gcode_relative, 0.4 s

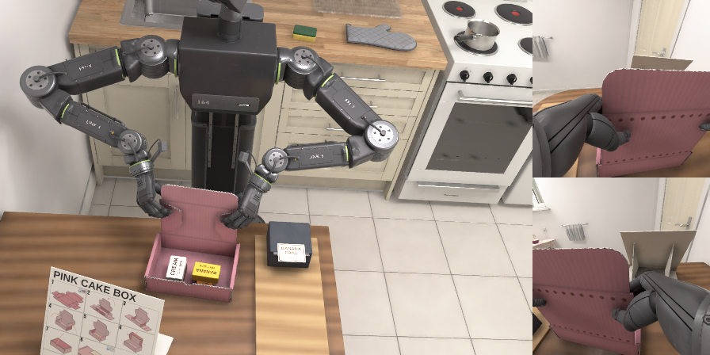R 434 -136 999, 17 68 -71, 97 -24 0, 1, tips 13 34 102, 19 47 104, 3 48 104, -11 47 102, -23 48 92. L 449 13 998, 5 -70 -71, -100 -7 0, 5, tips 14 -35 103, 17 -52 105, 4 -53 104, -11 -54 102, -23 -55 92. Base. Camera 1398 -13 2148, -69 9 -72, 2 99 10

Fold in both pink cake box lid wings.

T1 G91 G1 X-2.1 Y0.3 Z0.1 A0.0 B0.0 C0.0 S0.0
T1 M100 (thumb) 0.5 5.5 -4.1
T1 M100 (index) -0.9 -4.2 -1.9
T1 M100 (middle) 0.8 -4.3 -1.2
T1 M100 (ring) 0.3 -1.3 -1.1
T1 M100 (little) 0.1 -2.9 0.0
T2 G91 G1 X-1.7 Y0.0 Z0.3 A0.0 B0.0 C0.0 S0.0
T2 M100 (thumb) 2.2 -8.2 -4.7
T2 M100 (index) -0.7 6.3 -2.3
T2 M100 (middle) -0.1 2.5 -0.9
T2 M100 (ring) 0.8 1.4 0.5
